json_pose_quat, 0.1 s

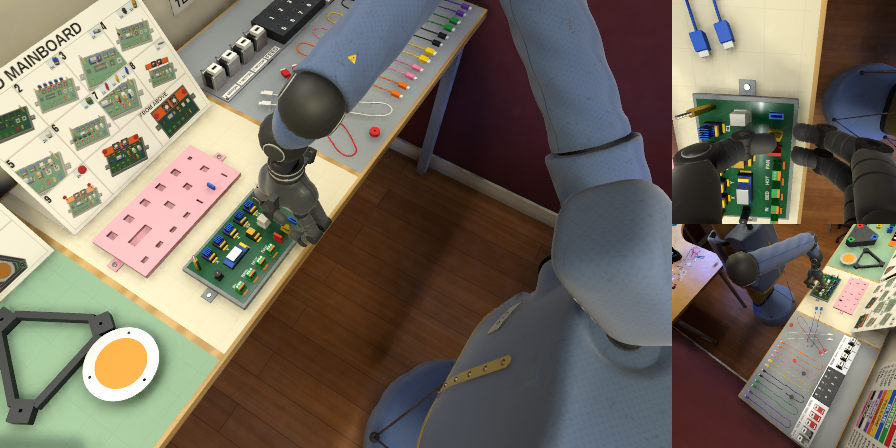R 570 -22 779, 1 1 -100, -100 -3 -1, 16, tips 0 -20 158, 15 19 160, -15 19 160. Base. Camera 235 357 1618, 27 -44 -85, -83 -56 3
{"arm": {"position": [0.570, -0.022, 0.779], "rotation": [0.007, -0.716, 0.698, -0.002], "gripper": 0.016, "thumb": [0.000, -0.020, 0.158], "index": [0.015, 0.019, 0.160], "middle": [-0.015, 0.019, 0.160]}, "base": [0.000, 0.000, 0.000]}

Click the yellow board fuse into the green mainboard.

{"arm": {"position": [0.571, -0.023, 0.774], "rotation": [0.006, -0.717, 0.697, -0.001], "gripper": 0.019, "thumb": [0.000, -0.023, 0.161], "index": [0.015, 0.018, 0.160], "middle": [-0.015, 0.020, 0.160]}}
